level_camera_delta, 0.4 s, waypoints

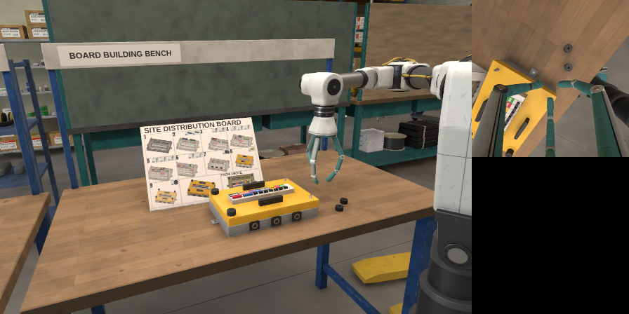R 258 383 947, -1 100 0, 40 1 -92, 38, tips 0 -25 199, 22 13 199, -22 12 199. Base. Camera 497, -1 30 95, 100 3 0

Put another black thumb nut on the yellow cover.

R602564543500492499501t500500500i500500500m500500500 B500500500
